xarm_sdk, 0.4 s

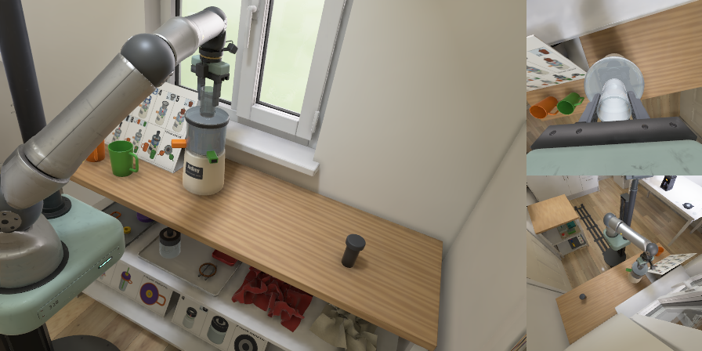R 104 591 323, 0 0 -100, 99 -16 0, 48. Camera 656 -303 749, -29 79 -54, 89 43 14
arm.set_servo_cartesian([104.4, 591.2, 322.8, -179.9, -0.2, 80.6])
arm.set_gripper_position(370)

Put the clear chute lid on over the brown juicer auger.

arm.set_servo_cartesian([104.4, 591.2, 318.7, -179.9, -0.1, 80.6])
arm.set_gripper_position(303)
